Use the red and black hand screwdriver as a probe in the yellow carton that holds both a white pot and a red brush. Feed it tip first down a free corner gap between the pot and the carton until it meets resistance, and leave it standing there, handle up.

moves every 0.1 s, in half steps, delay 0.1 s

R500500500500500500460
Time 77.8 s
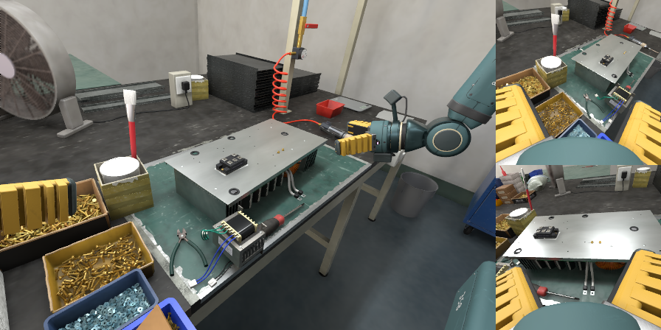C532 R559562385418530549550498586087e623467352 L445540297511534593599502488087e493467217

R494500497501496496500
R487500492500492490500
R478500486501486482500
R471502480502480476500
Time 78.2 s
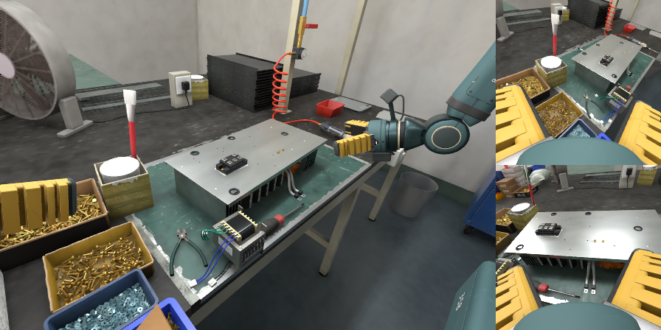C532 R557562384418534545547495588079e622466351 L445540297511534593599502488087e493467217

R466504477503476472500
R465504479503476472500
R465504479501478472500
R466506477502478470500
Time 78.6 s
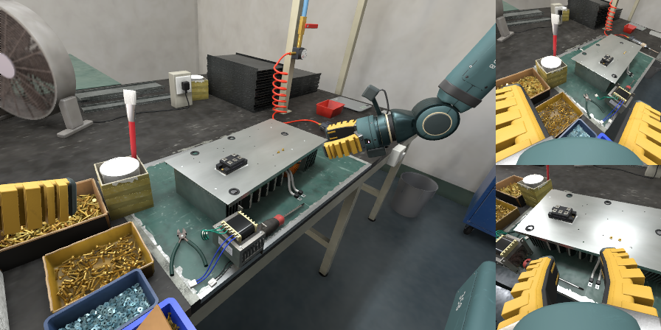C532 R550563379419550532529485595048e620462347 L445540297511534593599502488087e493467217

R466506477504476470500
R466506477503476472500
R467508480501478472500
R466510477501478472500
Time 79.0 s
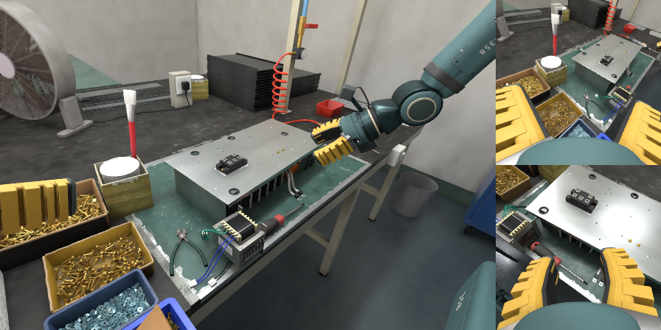C532 R542564374428566520507479597048e617460344 L445540297511534593599502488087e493467217

R471510480502480476500
R475508483502482480500
R480508486501486482500
R480510488502486480500
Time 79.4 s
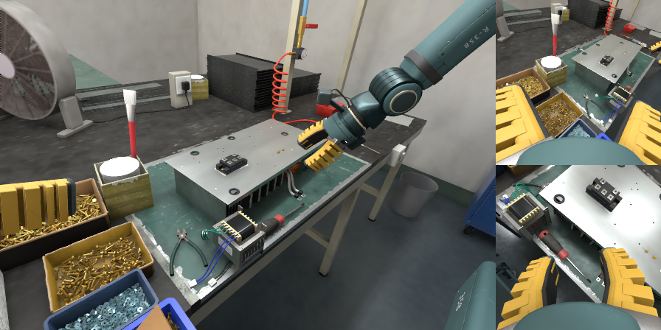C532 R536566370438578511489477597048e615461345 L445540297511534593599502488087e493467217

R474510485502482478500
R473512483502480476500
R470514478501478474500
R468516478501476474500
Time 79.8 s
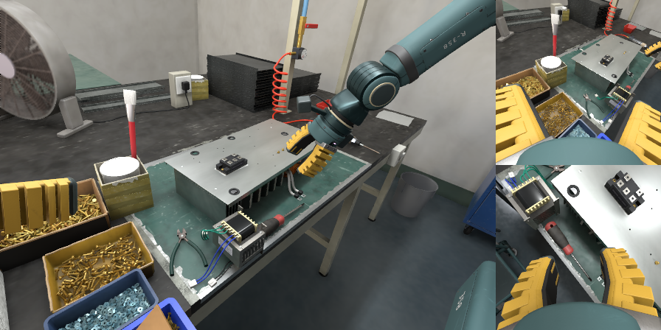C532 R531569367452588506472479594048e618470355 L445540297511534593599502488087e493467217

R469518480503476472500
R471520482503476472500
R471524480503478472500
R473528483503478472500
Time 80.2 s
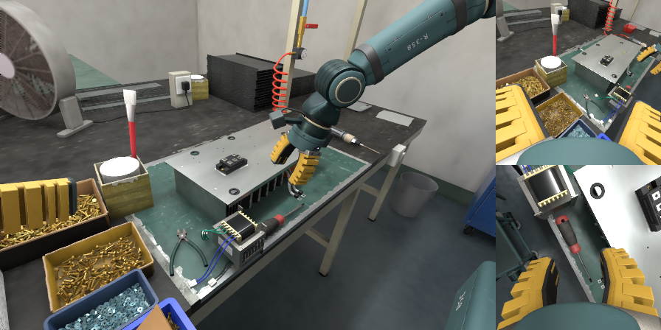C532 R524573362471596500452485586048e609477362 L445540297511534593599502488087e493467217

R476530485501478472500
R482532486501478472500
R486530489502480476500
R491526494503484482500
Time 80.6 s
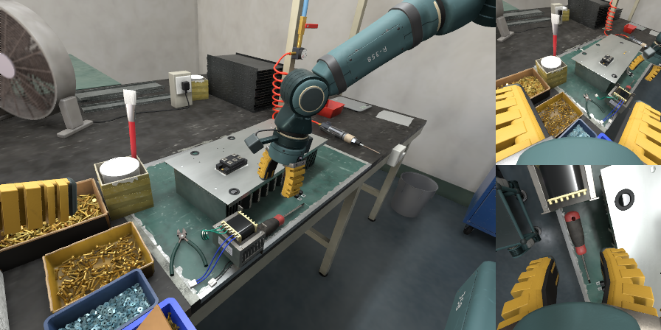C532 R520580359492600499436496577048e596485365 L445540297511534593599502488087e493467217

R496524497502490488500
R498520498501494494500
R498512500
hold
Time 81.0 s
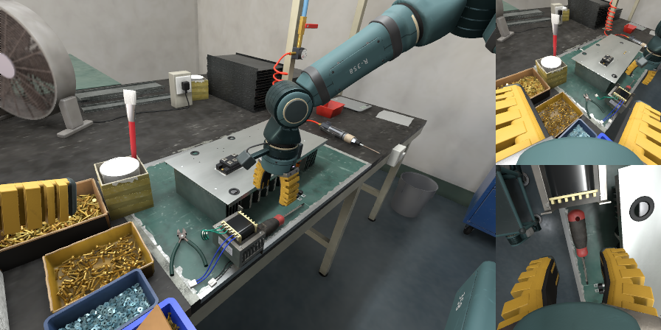C532 R519585358500600500430500572048e589490366 L445540297511534593599502488087e493467217

hold
R500504500
R500526500500500498500
R500554500
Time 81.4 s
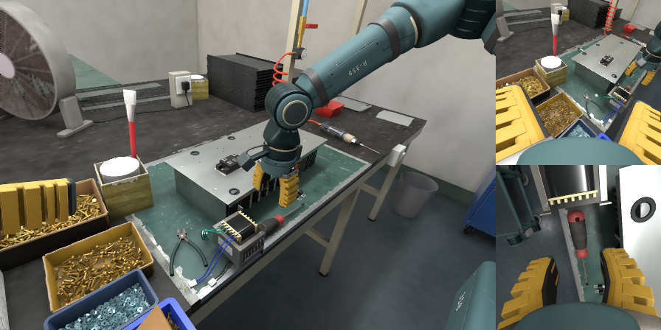C532 R518586358500600500430500572048e589490366 L445540297511534593599502488087e493467217

R502582500
R500596500
R500586500
R500562500
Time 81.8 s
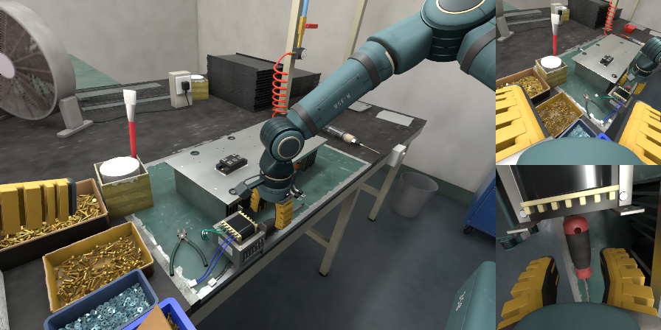C532 R519604358501600500430501572048e583500368 L445540297511534593599502488087e493467217

R502542500
R500524500
R500512500
hold
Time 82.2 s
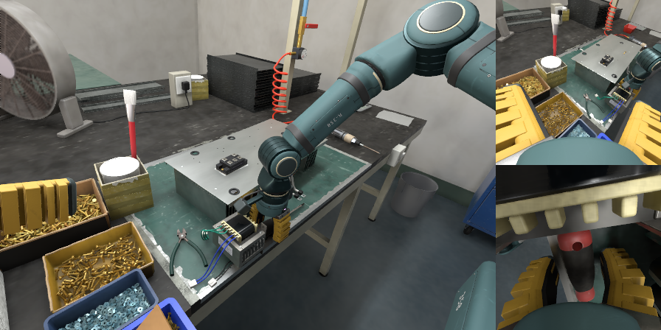C532 R519612358501600500430500572048e580506369 L445540297511534593599502488087e493467217

hold
R500500500498500500460
R500500500498500500460
R500500500500502500460
hold
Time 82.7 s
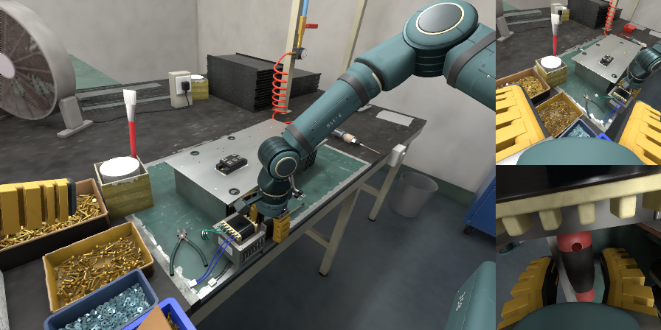C532 R519613358501600499430501572048e580507370 L445540297511534593599502488087e493467217

R500500500500500500460
R500500500500500500469
R500498500
R500480500
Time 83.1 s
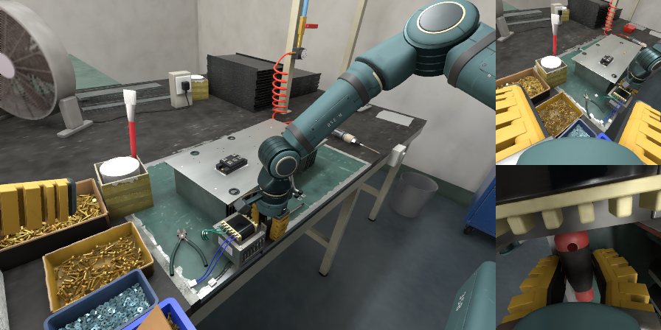C532 R519612358501600500431501572029e580507370 L445540297511534593599502488087e493467217

R500454500
R500422500
R500402500
R500400500
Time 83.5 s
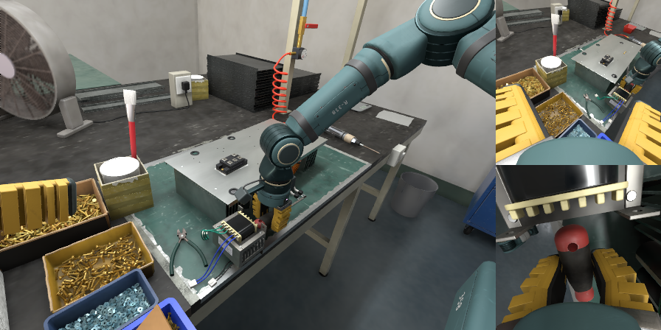C532 R519602358500600500431500572029e583500368 L445540297511534593599502488087e493467217

R500414500
R500450500
R500486500
hold
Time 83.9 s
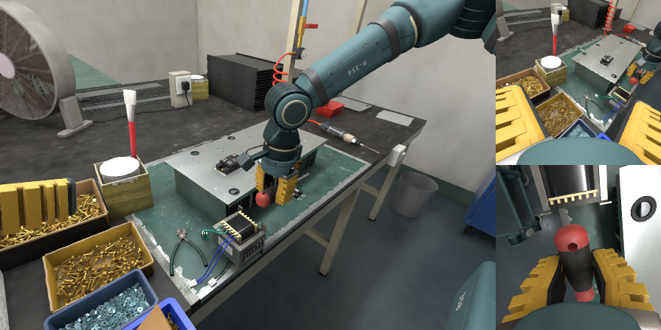C532 R519585358500600500431500572029e589490366 L445540297511534593599502488087e493467217

hold
R492482500499502508500
R484464501495506515500
R473448503492512523500
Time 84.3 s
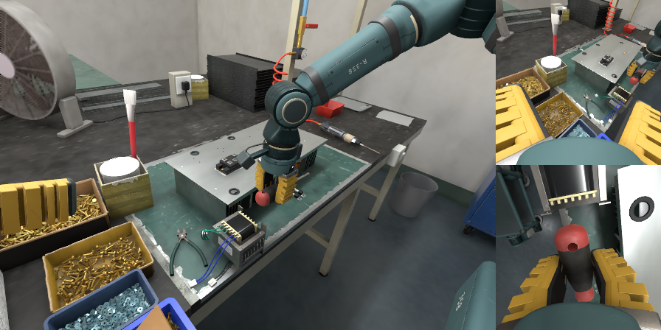C532 R518584358498600499431499573029e590489365 L445540297511534593599502488087e493467217

R463440503491514529500
R455440504490514531500
R446442504490514531500
R442450505488514530500
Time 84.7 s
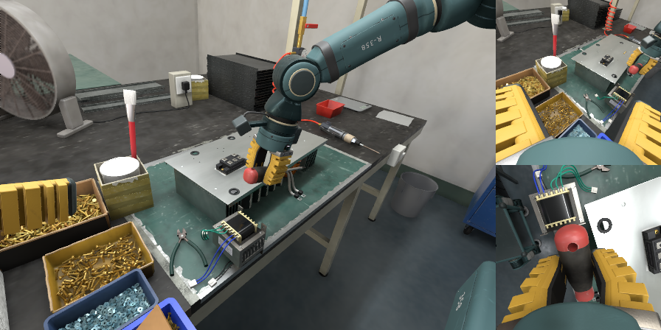C532 R510571359478597493440492579029e596486365 L445540297511534593599502488087e493467217

R438452505490516533500
R436456506490516533500
R436460506490514531500
R434466506490514531500
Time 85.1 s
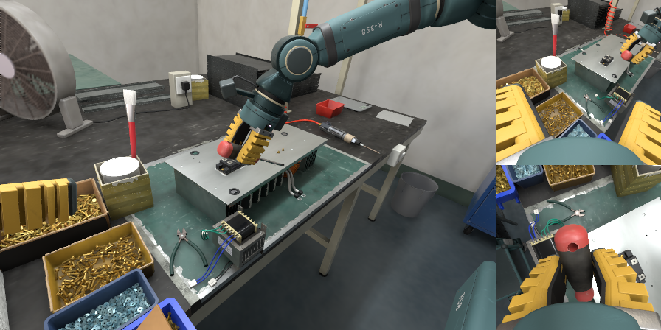C532 R497561360455589489452486587029e597487366 L445540297511534593599502488087e493467217

R430466505490514533500
R428468505490516533500
R430472505490516531500
R428476505490514531500
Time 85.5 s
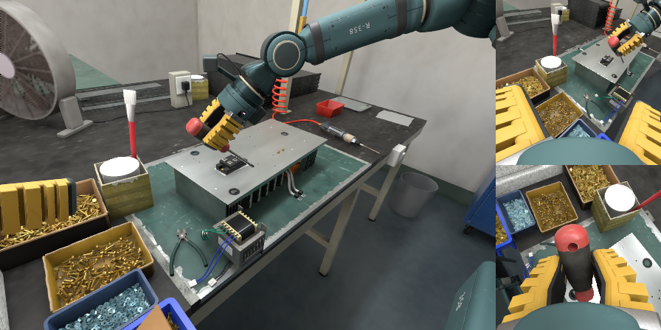C532 R481553361434575488466484593029e594490367 L445540297511534593599502488087e493467217

R428478507490514531500
R426480506490516531500
R426484506490516533500
R424486504490516533500
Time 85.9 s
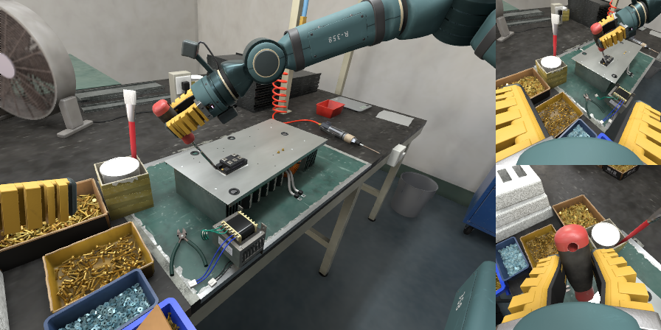C532 R465548362418557491480486597029e585493366 L445540297511534593599502488087e493467217

R424490506490516531500
R426492506492514531500e431508465
R424494506490516531500e431522467
R423498508490516531500
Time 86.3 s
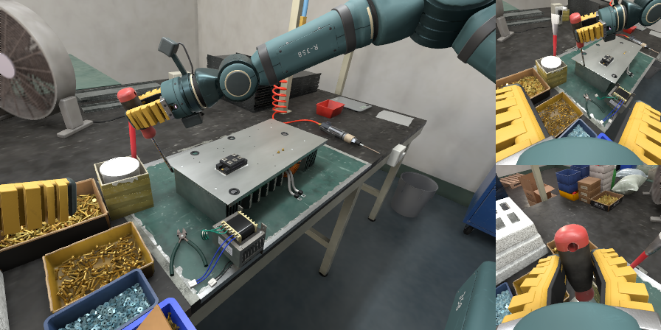C532 R448546363406535497493491599029e572495359 L445540297511534593599502488087e493467217

R426502506490516531500
R434506506493514527500
R442508503494512523500
R459508502495508515500
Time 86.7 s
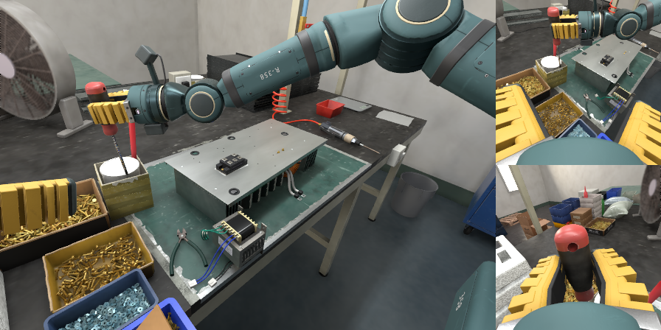C532 R432546364401514506506499600029e557505353 L445540297511534593599502488087e493467217

R471508503499504508500
R484504501
hold
hold
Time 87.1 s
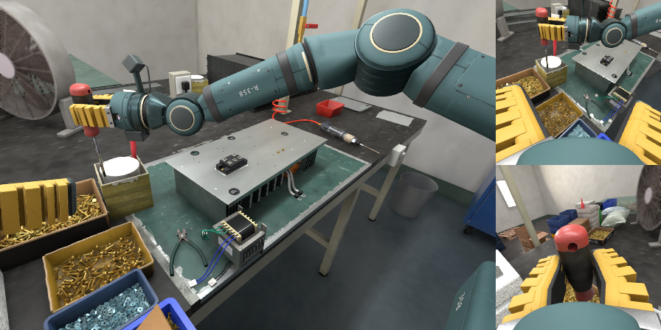C532 R425547365401506509510502600029e551512350 L445540297511534593599502488087e493467217

hold
R500502500
R500506500
R500508500
R500510502
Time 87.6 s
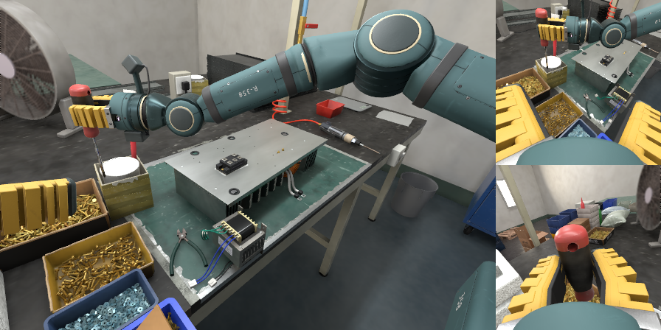C532 R425548364401506509510502600029e551512350 L445540297511534593599502488087e493467217

R500512500
R500512500
R502510500
R502510500
